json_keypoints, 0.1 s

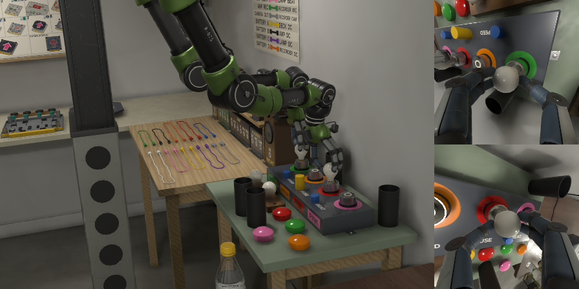R 564 -54 127, 16 -45 -88, 30 -83 47, 36, tips 0 -27 145, 12 26 146, -12 26 146. L 566 166 128, -5 -47 -88, 8 88 -47, 37, tips 0 28 145, 12 -26 146, -12 -26 147. Base. Camera -149 -1471 713, 24 92 -30, 96 -27 -6
{"right": {"points": [544.7, -0.8, 232.9, 555.5, -31.1, 113.9, 572.4, -77.5, 140.5], "thumb": [0.0, -27.4, 144.9], "index": [11.5, 25.5, 146.3], "middle": [-11.5, 26.1, 146.3]}, "left": {"points": [571.8, 222.7, 233.8, 568.0, 191.1, 114.7, 563.3, 141.4, 141.5], "thumb": [0.0, 27.6, 145.0], "index": [11.5, -26.2, 146.2], "middle": [-11.5, -26.2, 146.6]}, "base": [0.0, 0.0, 0.000]}

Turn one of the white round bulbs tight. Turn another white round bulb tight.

{"right": {"points": [580.4, 0.4, 233.3, 570.3, -36.1, 117.5, 560.6, -71.3, 136.9], "thumb": [0.0, -20.2, 142.8], "index": [11.5, 19.7, 144.4], "middle": [-11.5, 19.1, 144.6]}, "left": {"points": [605.2, 208.5, 233.7, 580.0, 179.6, 118.0, 555.3, 151.8, 138.0], "thumb": [0.0, 18.6, 143.0], "index": [11.5, -20.8, 144.9], "middle": [-11.5, -19.7, 145.3]}, "base": [-0.1, 0.0, 0.000]}
